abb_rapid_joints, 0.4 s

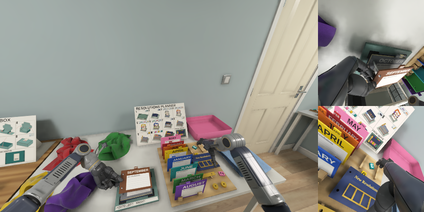R joints 69 50 -57 92 46 -79 0, 523 -397 76, 0 0 -100, 100 0 0, 96, tips 15 -36 106, 21 130 107, 4 130 108, -12 131 105, -30 123 86. L joints 34 65 -76 53 112 -101 77, 474 95 77, -55 -84 -1, 1 -2 100, 0, tips 15 -39 124, 24 -54 125, 6 -54 125, -10 -42 56, -22 -41 51. Torso joints 480. Base. Head -12 24. Camera 124 -20 615, 89 -19 -41, -21 -98 0
T_ROB_R: MoveAbsJ [69.3,50.2,-57.1,92.1,46.1,-79.1,-0.1], vmax, fine, tool0;
T_ROB_R: g_MoveTo 96.0;
T_ROB_R: Set_thumb [15.1,-36.3,106.4];
T_ROB_R: Set_index [20.9,129.7,106.8];
T_ROB_R: Set_middle [3.7,130.0,108.3];
T_ROB_R: Set_ring [-12.2,130.8,104.9];
T_ROB_R: Set_little [-29.9,122.8,86.1];
T_ROB_L: MoveAbsJ [34.3,64.8,-75.5,53.3,111.7,-100.9,77.3], vmax, fine, tool0;
T_ROB_L: g_MoveTo 0.0;
T_ROB_L: Set_thumb [14.8,-39.5,124.2];
T_ROB_L: Set_index [24.1,-53.8,125.1];
T_ROB_L: Set_middle [6.5,-53.5,124.9];
T_ROB_L: Set_ring [-10.5,-42.4,55.7];
T_ROB_L: Set_little [-22.0,-41.3,50.8];
Set_torso [479.6];
Set_base [0.0,0.0,0.0];
Set_head [-12.0,24.0];

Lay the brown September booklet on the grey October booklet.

T_ROB_R: Set_thumb [14.9,-36.7,106.3];
T_ROB_R: Set_index [20.9,129.7,106.7];
T_ROB_R: Set_middle [3.7,130.2,108.2];
T_ROB_R: Set_ring [-12.1,130.9,104.8];
T_ROB_R: Set_little [-30.5,125.0,82.8];
T_ROB_L: MoveAbsJ [33.2,66.2,-78.0,54.6,107.6,-99.6,81.3], vmax, fine, tool0;
T_ROB_L: Set_thumb [15.9,-54.9,118.6];
T_ROB_L: Set_index [22.3,-46.8,122.2];
T_ROB_L: Set_middle [5.2,-47.2,121.6];
T_ROB_L: Set_ring [-10.3,-42.3,55.9];
T_ROB_L: Set_little [-21.5,-41.3,50.7];
